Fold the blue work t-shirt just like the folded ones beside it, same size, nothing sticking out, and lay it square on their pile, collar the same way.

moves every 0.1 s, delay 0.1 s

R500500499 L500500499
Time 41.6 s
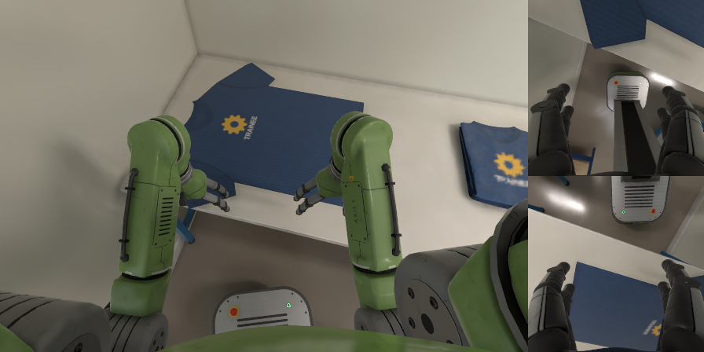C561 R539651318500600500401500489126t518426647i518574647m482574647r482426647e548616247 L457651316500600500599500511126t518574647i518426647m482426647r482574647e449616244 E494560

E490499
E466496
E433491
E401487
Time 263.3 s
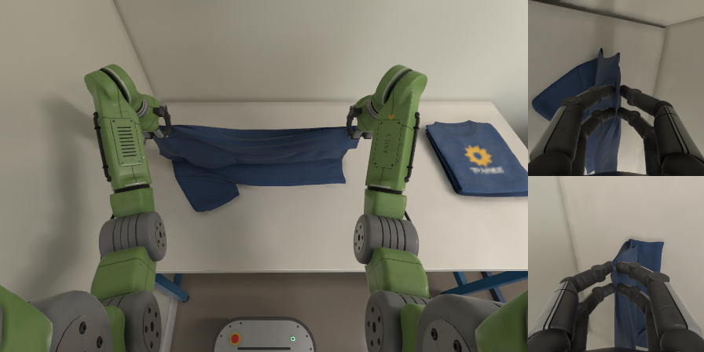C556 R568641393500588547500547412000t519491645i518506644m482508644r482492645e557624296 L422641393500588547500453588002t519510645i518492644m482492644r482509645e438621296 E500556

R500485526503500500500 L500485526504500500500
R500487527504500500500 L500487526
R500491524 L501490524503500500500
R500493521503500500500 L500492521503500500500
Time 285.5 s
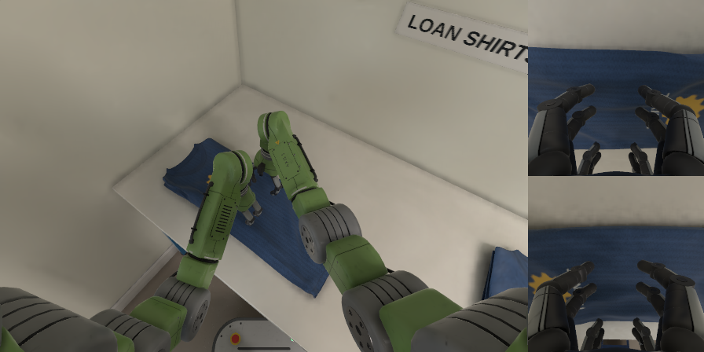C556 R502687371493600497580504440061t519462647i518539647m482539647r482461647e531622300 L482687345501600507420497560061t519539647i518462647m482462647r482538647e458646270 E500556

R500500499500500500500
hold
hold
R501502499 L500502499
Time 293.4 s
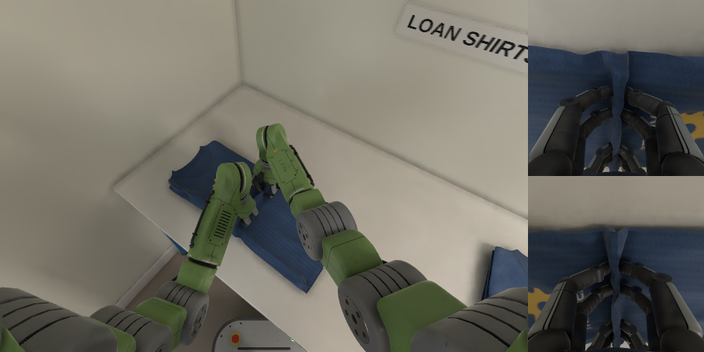C556 R501699372494600496580502440002t519490644i518508644m482509644r482492644e530623302 L482699346502600507420498560003t518511644i518492643m482491644r482508644e457647269 E500556

Rt500521489m500471483 Lm500528483
hold
Rr500529483
hold
Lr500471483
hold
Ri500471483
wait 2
R501500499 L500500499
R501498499 L500498499
R500494499 L500494499
R500489498m500470482 L501489499m500529483
R500484498 L501484499
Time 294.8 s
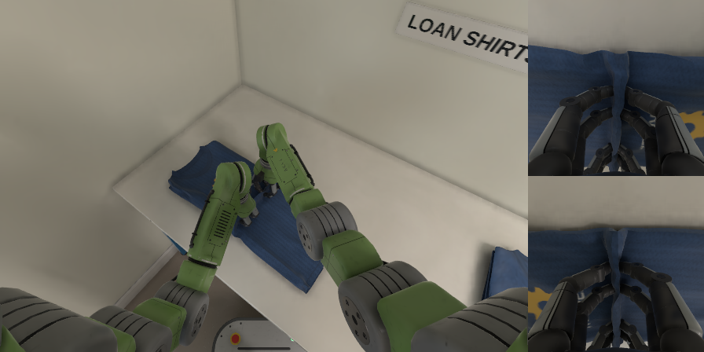C556 R501697371494600496580502440002t519490645i518508644m482509644r482492644e530623301 L482697345503600507420498560003t518511644i518492643m482491644r482508644e457647268 E500556

R501481498 L500481499
R500478499501500501500 L500478499500500501500i500528484
R500476499 L500476499500500501500
R500475499 L500475500
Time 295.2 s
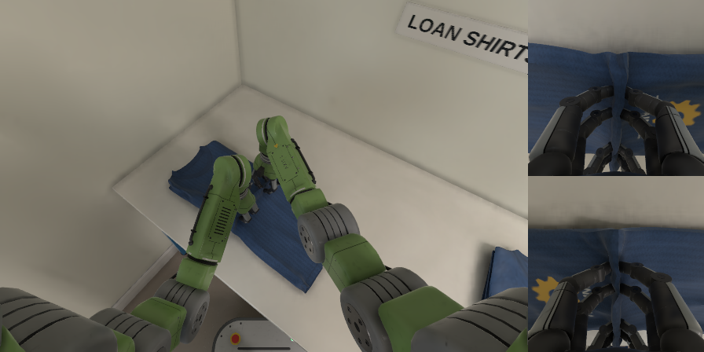C556 R502690371494600497580503440002t519490645i518508644m482509644r482492644e531623300 L482690345502600507420498560003t518511644i518492643m482491644r482508644e458646269 E500556

R501474499 L500474500
R501474499 L501474499500500501500
R500474499500500501500 L501475499
R500474499 L500475499
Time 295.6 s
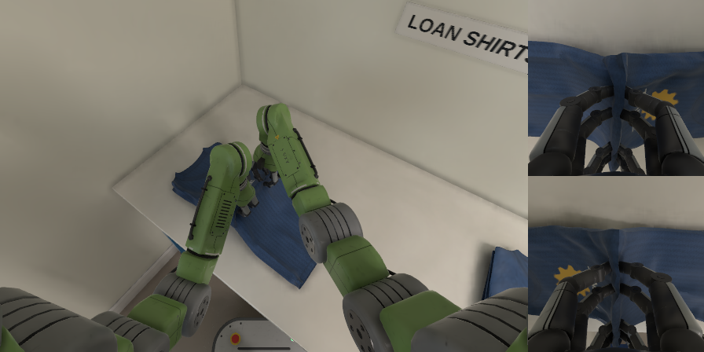C556 R502677371493600497580504440002t519490645i518508644m482509644r482492644e531619299 L482677345501600508420497560003t518511644i518492643m482491644r482508644e459643273 E500556

R501475499 L500475499500500501500
R500475499 L500474499501500501500
R500475499500500500500 L500475499
R500477499 L500477499
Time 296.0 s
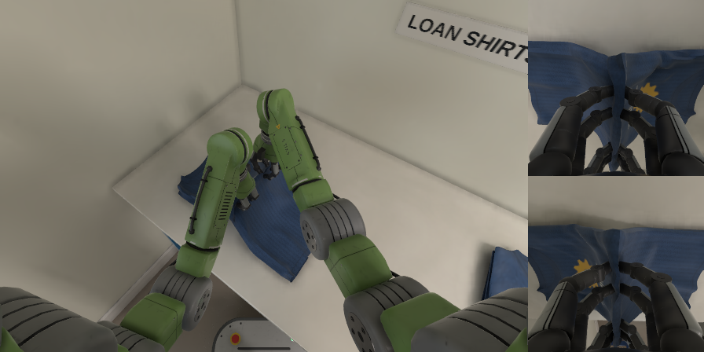C556 R501668371492600497580505440002t519490645i518508644m482509644r482492644e531616300 L482667345501600508420495560003t518511645i518492643m482491644r482508644e459639274 E500556

R500480499 L500480499
R500483499 L501484499
R501487499t500521488 L501487499500500501500
R501492499 L500491499
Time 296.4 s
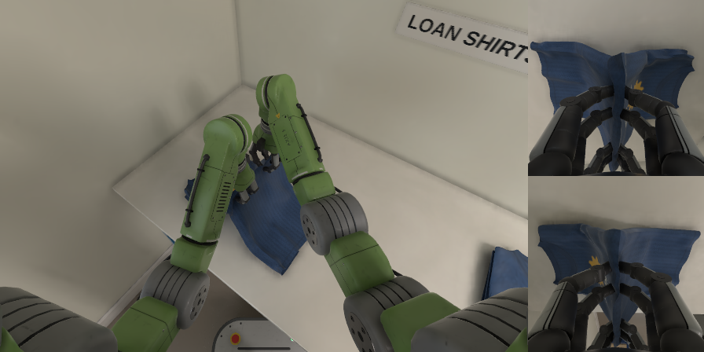C556 R501659371492600498580505440002t519490645i518508644m482509644r482492644e531612301 L482659345501600508420495560003t518511645i518492643m482491644r482508644e460630274 E500556

R500495499500500501500 L500494499
R500497499
hold
hold
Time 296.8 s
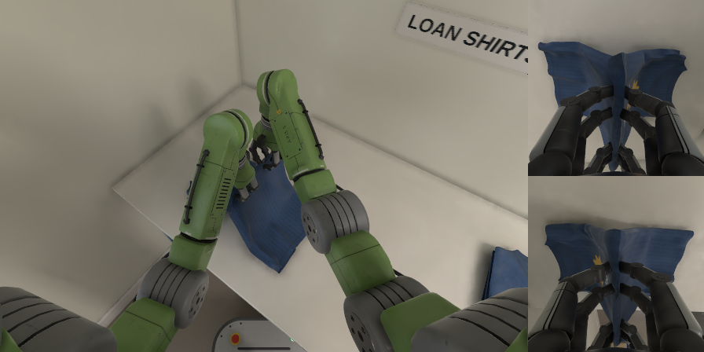C556 R501657371491600497580505440002t519490645i518508644m482509644r482492644e531611301 L482656345500600508420495560003t518511645i518492643m482491644r482508644e460627274 E500556

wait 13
R501496498e500496500 L500496499e500495500
R501488498e500489500 L500489499e500488500
R500480499e500481501 L500480499e500481501
R500475499e499476501 L501475498e500477501
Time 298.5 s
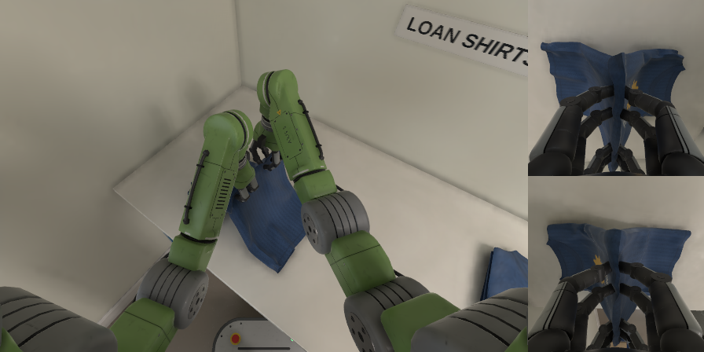C556 R502657371491600497580505440002t519490645i518508644m482509644r482492644e531611301 L482657345500600508420495560003t518511645i518492643m482491644r482508644e460627274 E500556

R500472499e499474501 L500472498e500474501
R501472498e500474501 L500471499e500473502
R500475499e500476501 L500474499e500476502
R500479499e500479501 L500479499e500480501
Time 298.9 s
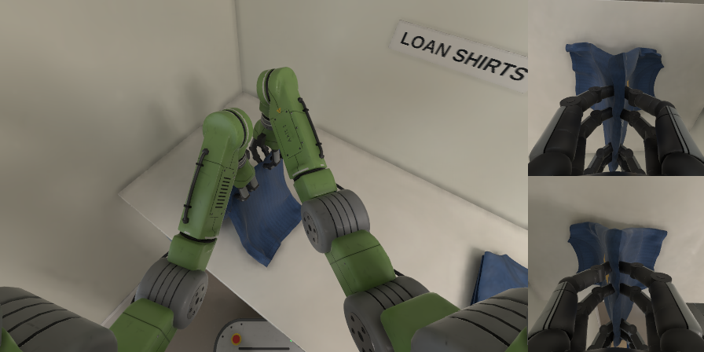C556 R502655371491600497580505440002t519490645i518508644m482509644r482492644e531610301 L482655345500600508420495560003t518511645i518492643m482491644r482508644e460626274 E500556

R500485499e500483501 L500486499e500485500
Re500491500 Le499492500
hold
hold
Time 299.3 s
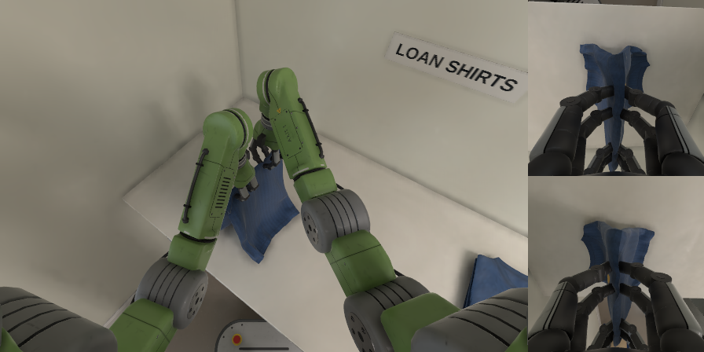C556 R501656371491600497580505440002t519490645i518508644m482509644r482492644e531610301 L482656345500600508420495560003t518511645i518492643m482491644r482508644e459626274 E500556

hold
hold
R501498498
hold
hold
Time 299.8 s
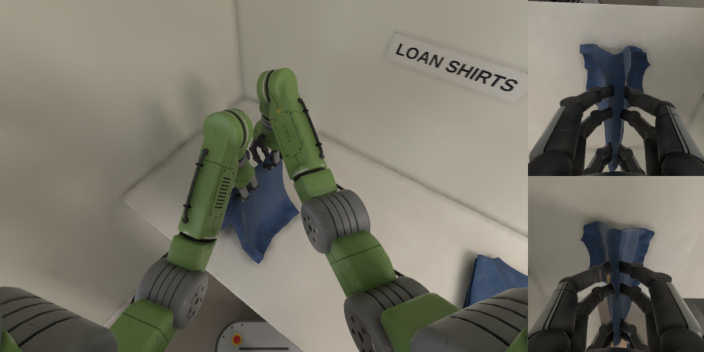C556 R502656371491600497580505440002t519490645i518508644m482509644r482492644e531610301 L482656345500600508420495560003t518511645i518492643m482491644r482508644e459626274 E500556

R500499499
hold
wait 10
R500497499 L500497499
R500495499501500500500 L500495499501500500500
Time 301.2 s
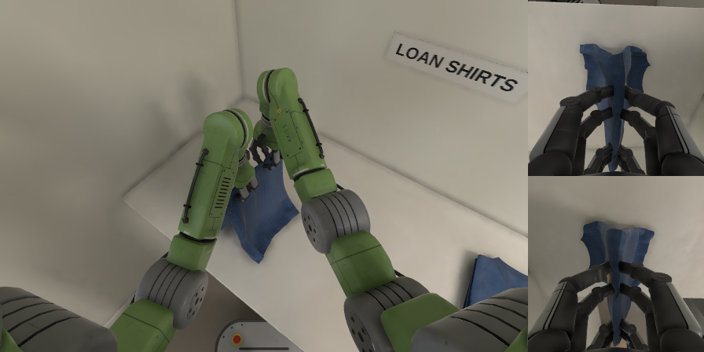C556 R501656371491600497580505440002t519490645i518508644m482509644r482492644e531610301 L482655345500600508420495560003t518511645i518492643m482491644r482508644e460626274 E500556

R500492499502500501500 L500492499501500501500
R501489498 L501488498502500502500
R501484499502500502500e500497501 L501485499502500503500e502486499
R501481499502500504500 L500482500502500503500
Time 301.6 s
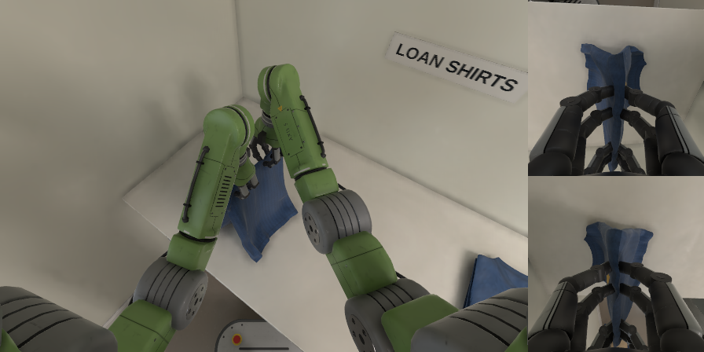C556 R502652371490600499580508440002t519490645i518508644m482509644r482492644e531610300 L482652345498599511420492560003t518511645i518492643m482491644r482508644e460624273 E500556

R501480499503500504500 L500480500503501503500
R500480500503500504500 L501480500504501504500
R500479501503500504500 L501479501504500505500
R501479501503501504500 L500479501503500505500
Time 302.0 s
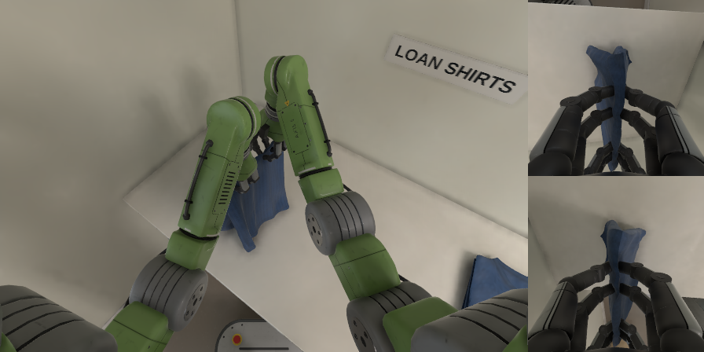C556 R501645372484599504579515440002t519490645i518508644m482509644r482492644e532610300 L482645346492599515421485560003t518511645i518492643m482491644r482508644e461619273 E500556

R502479501504501505500r500530482 L500479502504501505500
R502479501504501505500 L500480503504502505500
R502480502504501505500 L500480503504502505500
R502482503504502505500 L501481503504502505500
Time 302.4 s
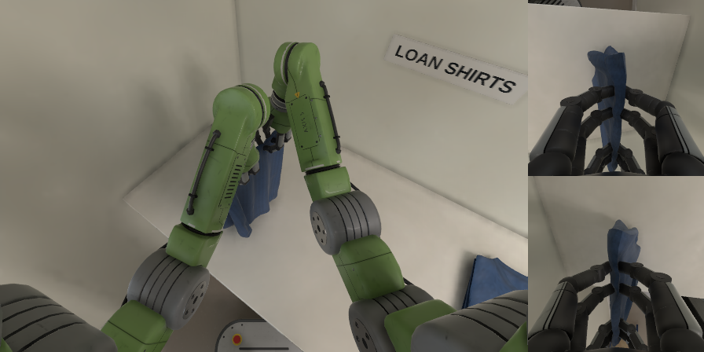C556 R502636373477597510576524440002t519490645i518508644m482509644r482492644e534608299 L482636348486597521424476560003t518511645i518493643m482491644r482509644e462613273 E500556

R502485502503502504500 L501485503504501504500
R501487501502501504500 L500488502503501504500
R501491501502501503500 L500491501502501503500
R501494500 L500494500
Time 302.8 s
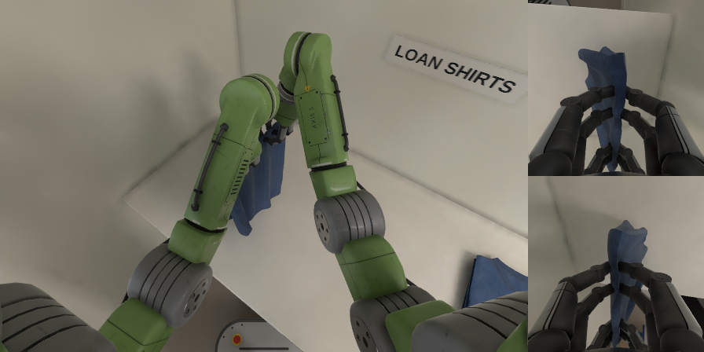C556 R502630375471595514573531440002t519490645i518508643m482509644r482492644e536608299 L482630350480595526427468560003t518512645i518493643m482491644r482509644e464610274 E500556

hold
L500499499
hold
hold
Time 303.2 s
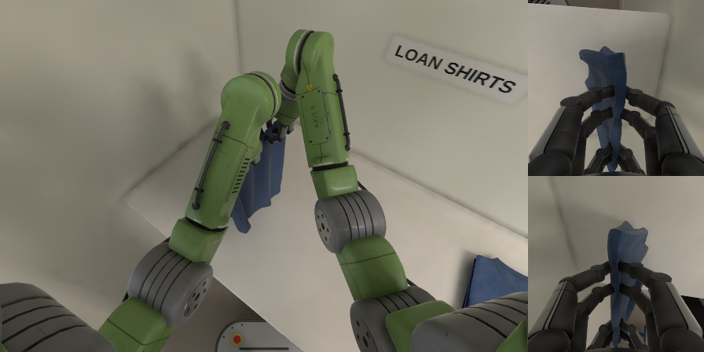C556 R502629375471594515573532440002t519490645i518508643m482509644r482492644e536608300 L482629350480594526427468560003t518512645i518493643m482491644r482509644e464609274 E500556

hold
hold
hold
hold
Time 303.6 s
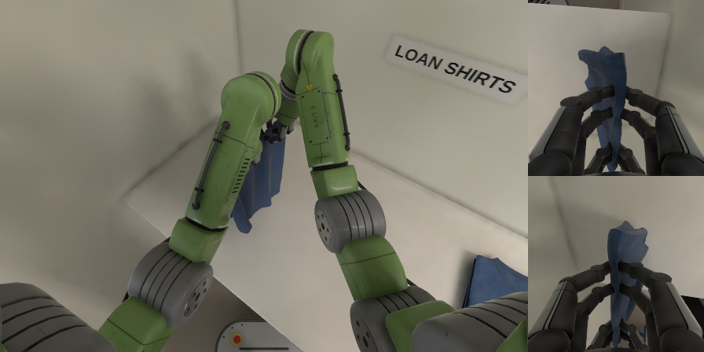C556 R502629375471594515573532440002t519490645i518508643m482509644r482492644e536608300 L482629350480594526427468560003t518512645i518493643m482491644r482509644e464609274 E500556

hold
hold
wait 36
R500499499501500500500 L500498499
R501498500501501500500 L501498500501501501500
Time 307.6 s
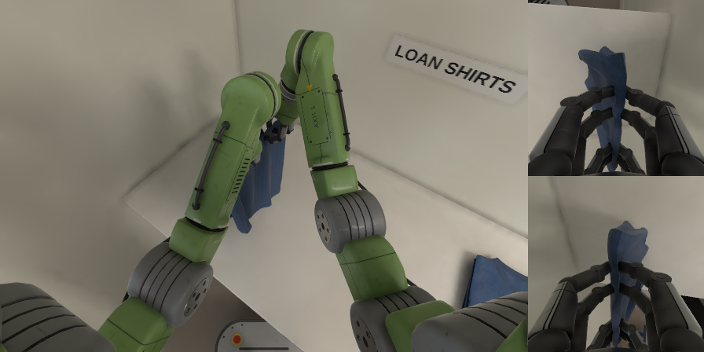C556 R502629375471594516573532440002t519490645i518508643m482509644r482492644e536608299 L482629350480594526427468560003t518512645i518493643m482491644r482509644e464609274 E500556

R503497500501502501500 L502497502501502501500
R505496501501503501500 L502497504501503500500r500470482
R507496502501504500500 L503496506501504501500
R508495503501505500500 L504494507501505501500
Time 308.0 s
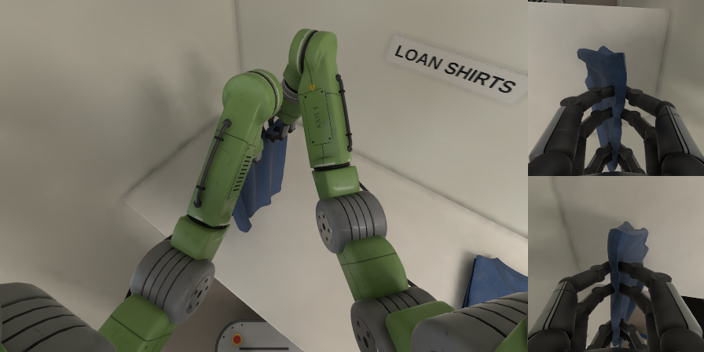C556 R504628376471594518570534437002t519490645i518508643m482509644r482492644e537608300 L483628353480594528430466563003t518512645i518493643m482491644r482509644e465609276 E500556

R509493503501506501500 L505494509501506501500
R510492504502507501500 L506493510501507501500
R511492505502508501500 L507492511502508502500
R512493505502508501500 L507492512502508502500
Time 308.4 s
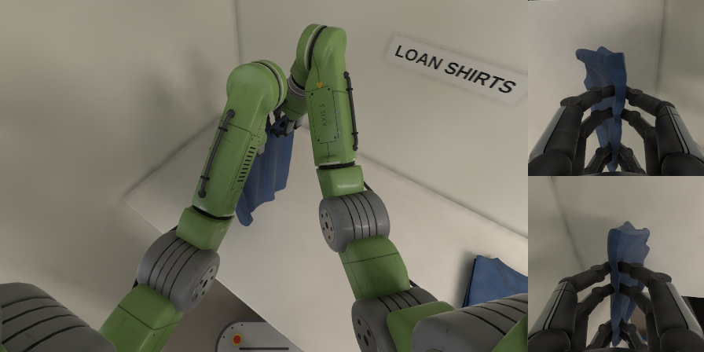C556 R508626378472593522564536432001t518490645i518508643m482509644r482492644e538608300 L485626357481593530436465569003t519512645i518493643m482491644r482509644e467608279 E500556

R512492505502508501500 L506492512502508501500
R512492505502508500500 L506492512502508501500
R512492505502508500500 L506492512502508502500
R512492505502508501500 L506492512502508502500
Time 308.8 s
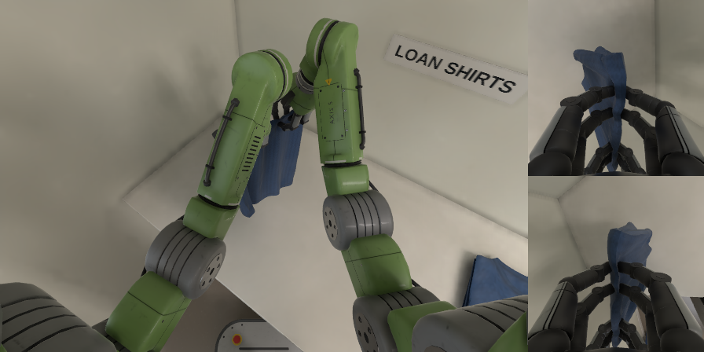C556 R513623381474592528555538425001t518490645i518507643m482509644r482492644e540608300 L488623363483592535446462575003t519512645i518493643m482491644r482509644e469607283 E500556

R512492505502508501500 L507492511502507501500
R510493505502508501500 L506492511502507501500
R509494504502507500500 L505493509501507501500
R508494503501506500500 L504494507501506501500
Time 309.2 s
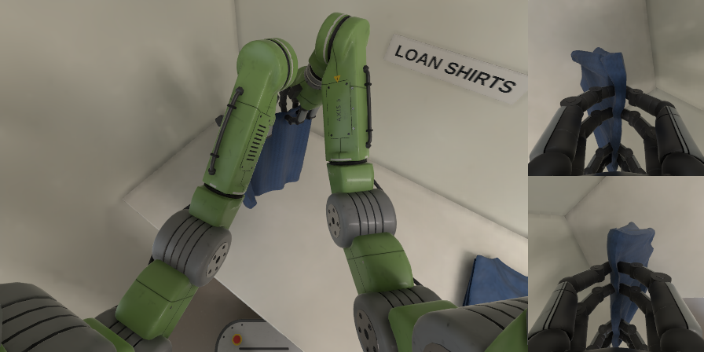C556 R518620384476591534545541420001t518490645i518507643m482509644r482492644e541608301 L491620369484591538455459580003t519512645i518493643m482491644r482508644e471605287 E500556

R506494502501504500500 L503495506501504501500
R504496501501503500500 L502496504501503500500
R503497500501502500500 L501497502501502500500
L500497501501502500500
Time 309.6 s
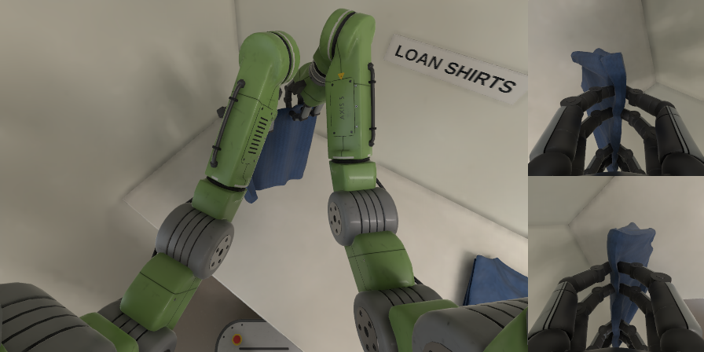C556 R521618386478591536540542418001t518490645i518507643m482509644r482492644e542608302 L493618372486591540460458582003t519512645i518493643m482491644r482508644e472604289 E500556

R500498499500501500500
hold
hold
hold
hold
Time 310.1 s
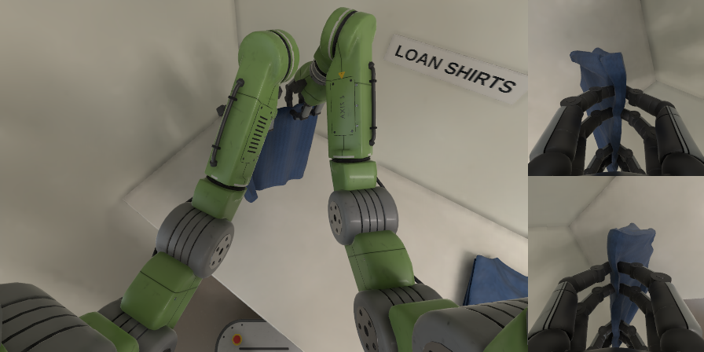C556 R522618386478591536539542418001t518490645i518507643m482509644r482492644e542608302 L493618372486591540461458582003t519512645i518493643m482491644r482508644e472604290 E500556

hold
L499499498
R499499498
L499499498
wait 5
B500499497
B501497490
B503495481
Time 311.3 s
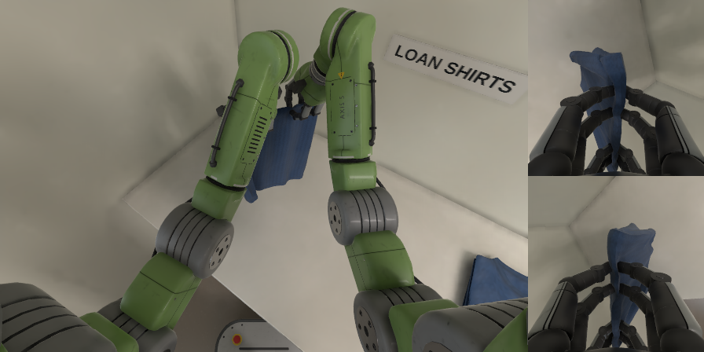C556 R521618386479591536539542418001t518490645i518507643m482509644r482492644e542608302 L493618372486591540461458582003t519512645i518493643m482491644r482508644e472604290 E500556

B504492472
B505489463
B506487455
B507485448
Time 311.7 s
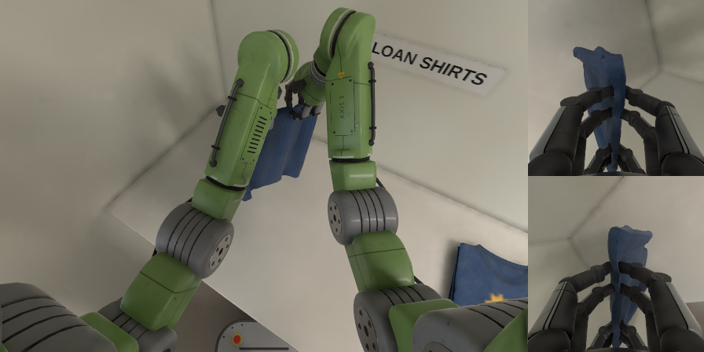C556 R522618386479591536539542418001t518490645i518507643m482509644r482492644e543608302 L493618372487591540461458582003t519512645i518493643m482491644r482508644e473604290 E500556

B507482441
B508480435
B509479430
B509478426
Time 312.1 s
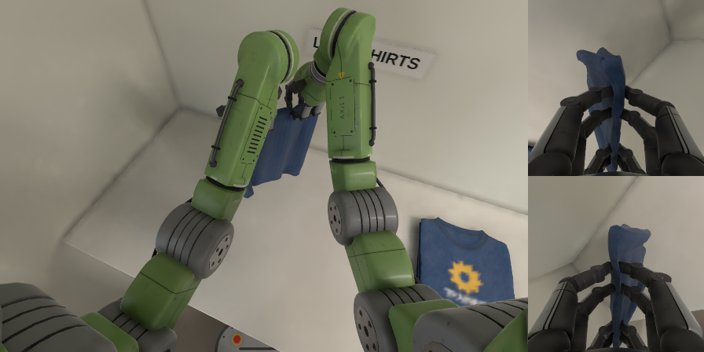C556 R522618386479591536539542418001t518490645i518507643m482509644r482492644e546608301 L493618372486591540461458582003t519511645i518493643m482491644r482508644e475604291 E500556

B509477422
B509477421
Lt500478489 B509476419
B510476419
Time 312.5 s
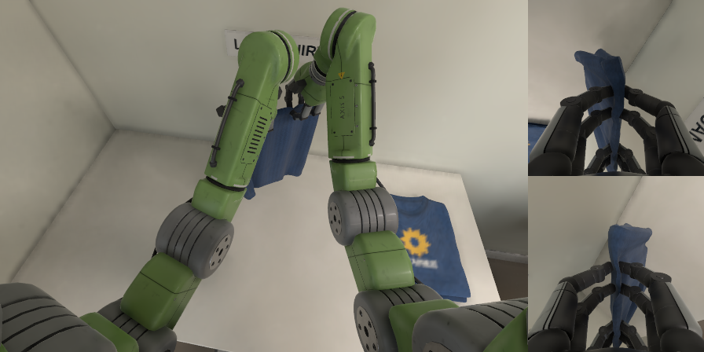C556 R521618386478591536539542418001t518490645i518507643m482509644r482492644e542608301 L493618372486591540461458582002t519511645i518493643m482491644r482508644e472604289 E500556

B510476420
Lt499478488i500528483m500530482 B509477423
B509478426
B508479430
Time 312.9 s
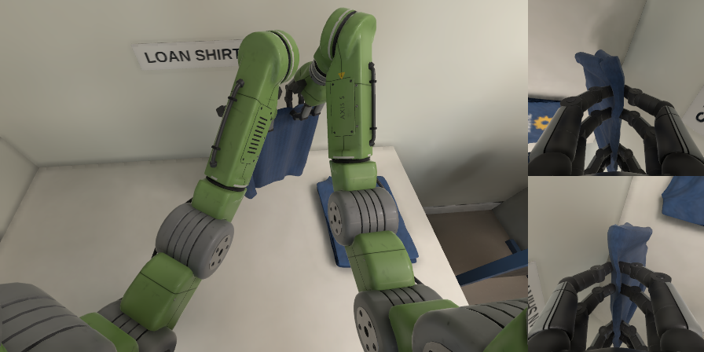C556 R521618385478591536539542418001t518490645i518507643m482509644r482492644e542608301 L493618372486591540461458582002t519511645i518492643m482491644r482508644e472604289 E500556

Lt499478488r500470482 B508481434
B507483441
B507484448
B506486455
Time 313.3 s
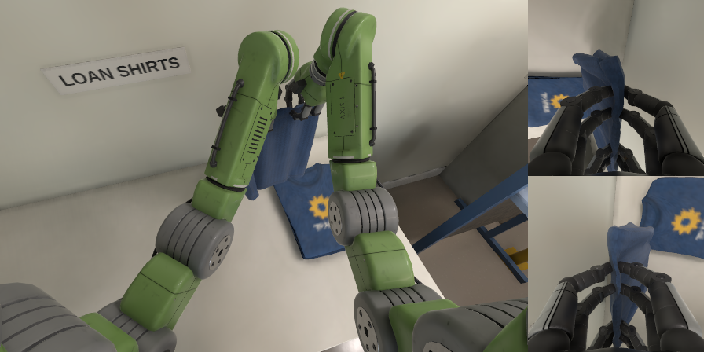C556 R521618386478591536539542418001t518490645i518507643m482509644r482492644e544608301 L492618372486591540461458582002t519511645i518492643m482491644r482508644e473604290 E500556

B505489462
B504492471
B503494480
R497498498 B501497489
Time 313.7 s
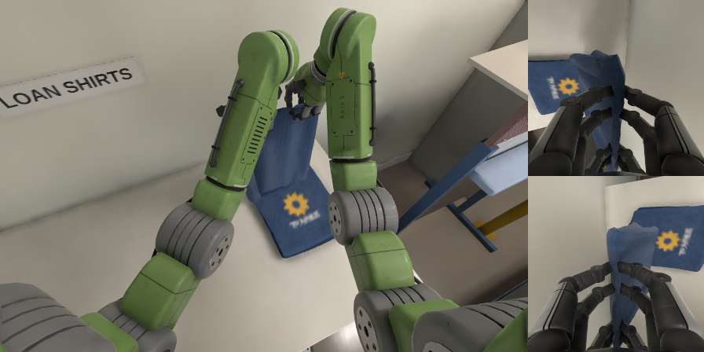C556 R521618386478591536539542418001t518490645i518507643m482509644r482492644e541608301 L492618372486591540461458582002t519511645i518492643m482491644r482508644e471604289 E500556

hold
hold
hold
hold
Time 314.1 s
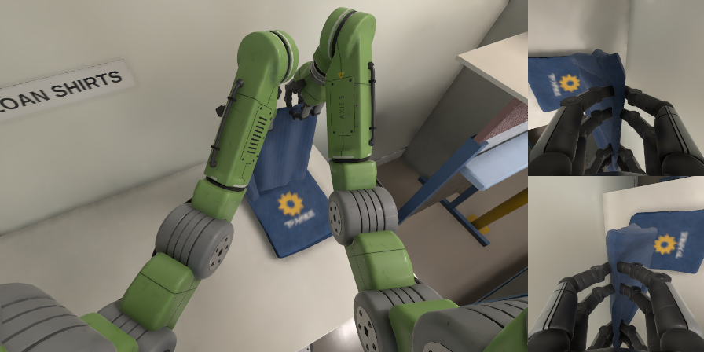C556 R521618386478591536539542418001t518490645i518507643m482509644r482492644e542608302 L492618372486591540461458582002t519510645i518492643m482491644r482508644e472604290 E500556

hold
hold
hold
hold
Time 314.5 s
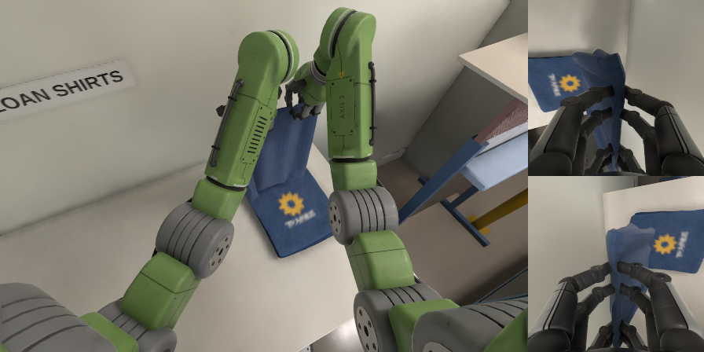C556 R521618386478591536539542418001t518490645i518507643m482509644r482492644e542607302 L493618372486591540461458582002t519510645i518492643m482491644r482508644e472604290 E500556

hold
hold
hold
hold
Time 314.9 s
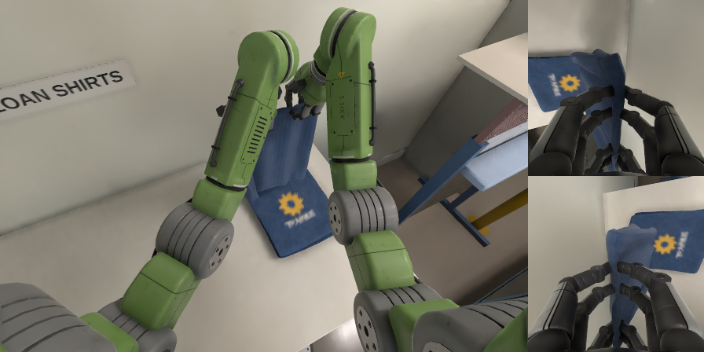C556 R521618386478591536539542418001t518490645i518507643m482509644r482492644e542608302 L493618372486591540461458582002t519510645i518492643m482491644r482508644e472604290 E500556

hold
hold
hold
hold
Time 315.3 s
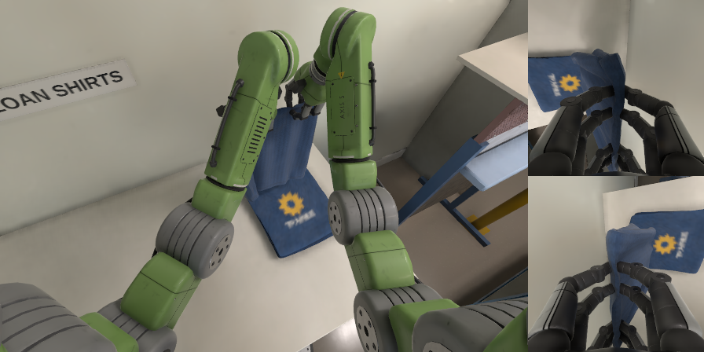C556 R521618386478591536539542418001t518490645i518507643m482509644r482492644e542608302 L493618372486591540461458582002t519510645i518492643m482491644r482508644e472604290 E500556

hold
hold
hold
hold
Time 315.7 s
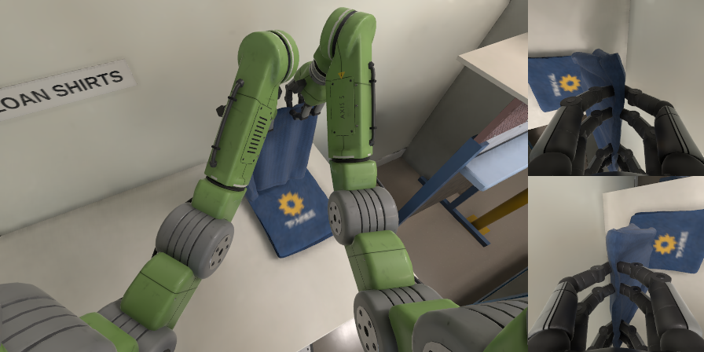C556 R521618386478591536539542418001t518490645i518507643m482509644r482492644e542608302 L493618372486591540461458582002t519510645i518492643m482491644r482508644e472604290 E500556

hold
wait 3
R500499500 L500499500
R500499503 L500499503
R500499507 L500499507
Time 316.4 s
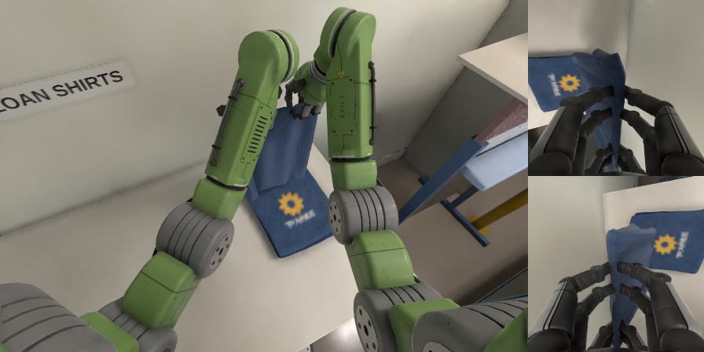C556 R522618386478591536539542418001t518490645i518507643m482509644r482492644e542607302 L493618373486591540461458582002t519510645i518492643m482491644r482508644e472604290 E500556

R500500511501500500500 L500499511501500500500
R501499516 L501500515
R501499519501499501500 L500500519501499501500
R500499523502499501500 L500499522502499501500
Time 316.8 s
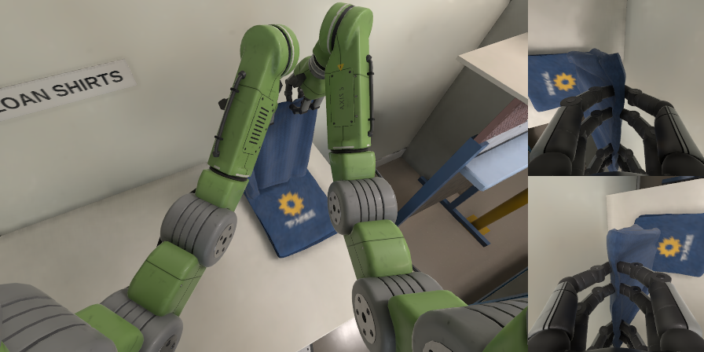C556 R522618393478590537540542419001t518490645i518507644m482509644r482492644e542606306 L493618379486590541461457582002t519510645i518492643m482491644r482508644e473603294 E500556

R500500526502500501500 L499500525
R498501526502500501500 L498501526502500500500
R496501526503500501500 L496501526502500501500
R493501525503500501500 L493501525503500501500
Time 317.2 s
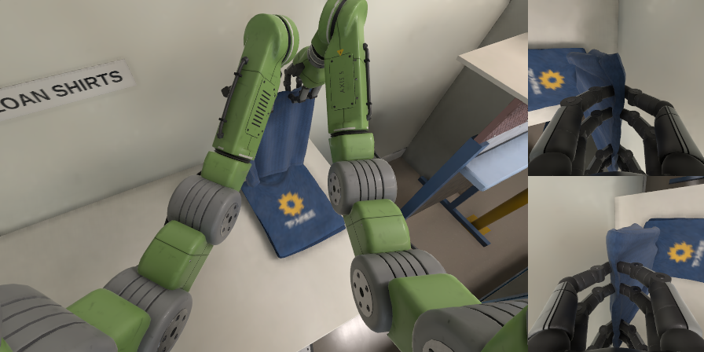C556 R521619404476590538540544420001t518490645i518507644m482509644r482492644e542602313 L492619390484589542461456580002t519511645i518492643m482491644r482508644e475601301 E500556

R491502523503500501500 L491502523
R490506521503500501500 L490506520503500501500
R490509518503500501500 L490509518503500501500
R491511515503500501500 L490512515
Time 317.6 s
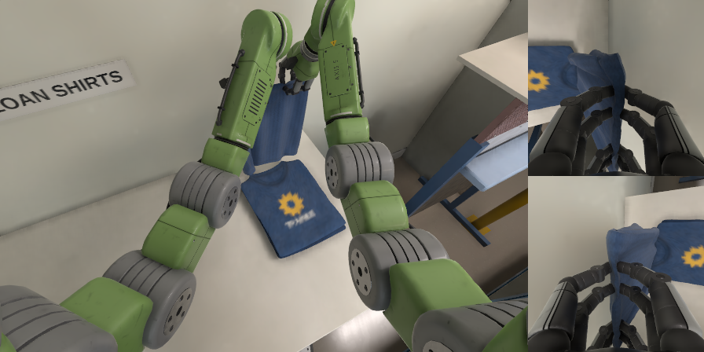C556 R517622416475588540540547421001t518490645i518507643m482509644r482492644e541596319 L489622402482588544461452579002t519511645i518492643m482491644r482508644e474599308 E500556

R493512512 L492512512502500500500
R494511508502501501500 L494511508
R495509505 L495508506502501501500
R497506503502500501500 L496506503
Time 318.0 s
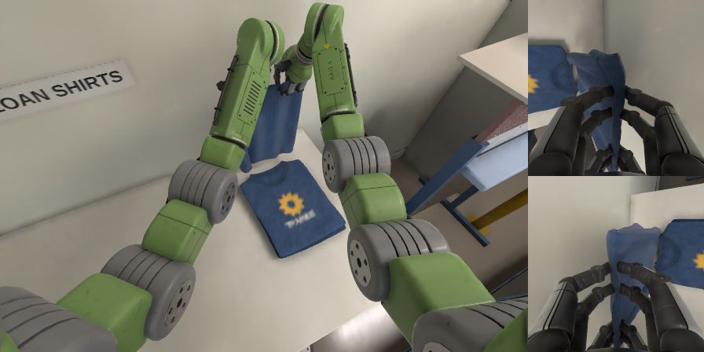C556 R515627421474587542539549422001t518490645i518507643m482509644r482492644e540596321 L486627406482587545461451578002t519511645i518492643m482491644r482508644e473601310 E500556

R498503501 L498504501501500500500
R499501499
hold
hold
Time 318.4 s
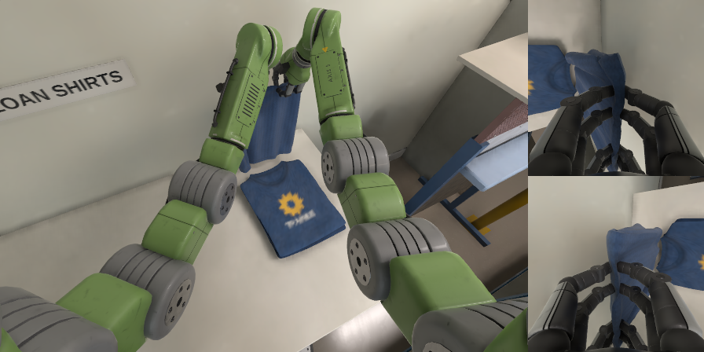C556 R514628422474586543539550423001t518490645i518507643m482509644r482492644e539597321 L485628408482587546461450578002t519511645i518492643m482491644r482508644e473602310 E500556

R500499498
hold
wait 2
R501499498
hold
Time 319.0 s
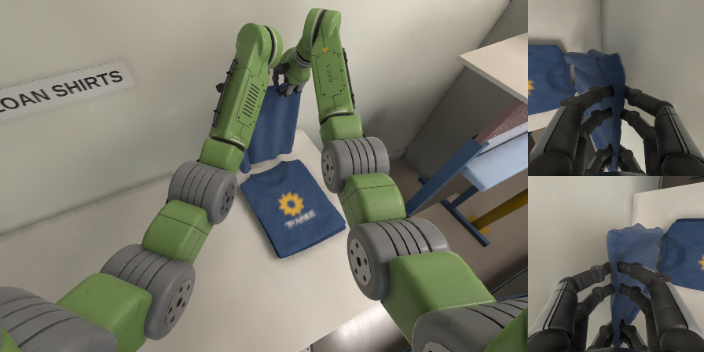C556 R514628422474586543539550423001t518490645i518507643m482509644r482492644e540597321 L485628408482587546461450578002t519511645i518492643m482491644r482508644e473602310 E500556

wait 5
R499500498 L499500498
R499503497 L499503498501500500500
R500507497 L500507498
R500509497501500500500 L500510498501500501500
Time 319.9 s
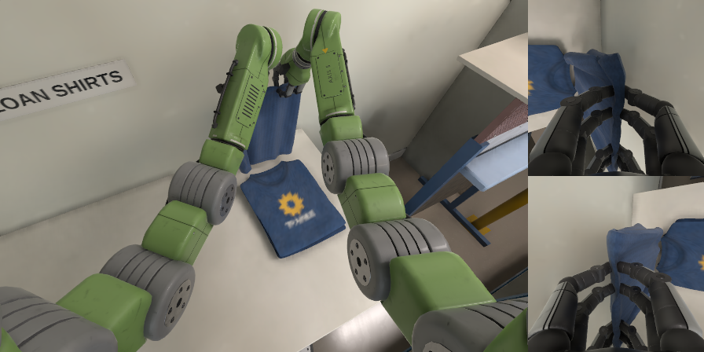C556 R514629422474586543539550423001t518490645i518507643m482509644r482492644e539597321 L485629408482586547461450577002t519511645i518492643m482491644r482508644e473603310 E500556

R501512497 L501512497
R501514496501500501500 L501514496
R503515492 L502515492
R505514489500500500500 L504514488
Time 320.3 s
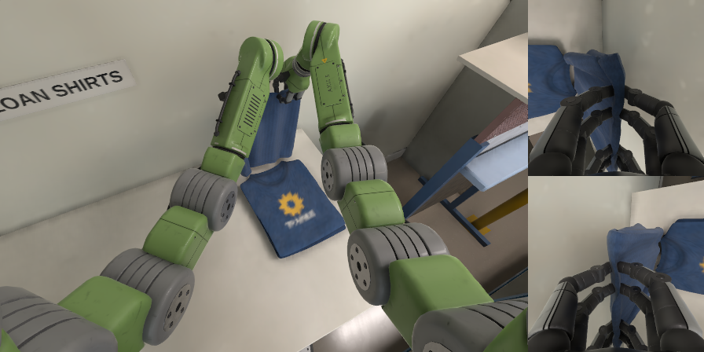C556 R515636421473586544538551423001t518490645i518507644m482508644r482492644e540603318 L486636407481586547462449577002t519511645i518492643m482491644r482508644e473608307 E500556

R507512485499500499500 L506511485499500499500
R508509482498500499500 L507509483
R508507482498500499500 L508507482498500499500
R508506482498500499500 L508507481
